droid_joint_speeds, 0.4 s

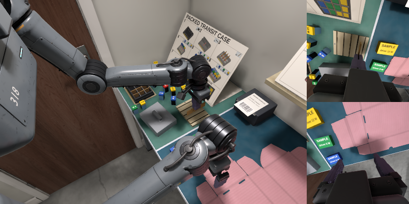R joints -2 -1 -10 103 -5 -102 15, 415 -168 134, 0 0 -100, 0 -100 0, 94. L joints 20 -6 -17 69 7 -89 17, 527 97 89, 0 0 -100, 11 -99 0, 2. Torso joints 596. Base. Camera 239 -351 739, 15 64 -75, 92 -37 -13

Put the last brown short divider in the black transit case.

[0.00, 0.00, 0.00, 0.00, 0.00, 0.00, 0.00, 0.00, -0.47, 0.22, 0.35, 0.67, -0.12, -0.16, -0.27, 1.00, 0.000, 0.000, 0.000, 0.000]
